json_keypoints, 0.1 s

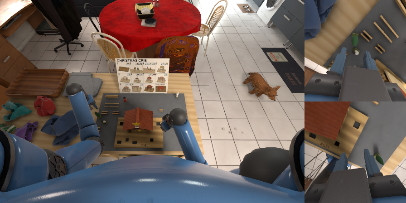R 338 -83 204, 15 12 -98, 60 -80 -1, 43. L 475 412 157, 0 0 -100, 52 -86 0, 43. Base. Head 0 60. Camera 97 0 910, 50 0 -87, 0 -100 0
{"right": {"points": [319.4, -97.7, 321.2, 319.0, -57.7, 203.8, 356.8, -107.7, 203.4]}, "left": {"points": [475.3, 412.0, 277.4, 491.6, 385.1, 157.3, 458.9, 439.5, 157.5]}, "base": [0.0, 0.0, 0.000], "head": [-0.001, 1.046]}

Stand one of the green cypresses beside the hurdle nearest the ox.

{"right": {"points": [320.2, -139.9, 303.1, 323.1, -105.0, 184.1, 343.9, -164.0, 183.7]}, "left": {"points": [475.4, 412.0, 277.2, 491.7, 385.2, 157.1, 459.0, 439.6, 157.3]}, "base": [0.1, 0.0, -0.001]}
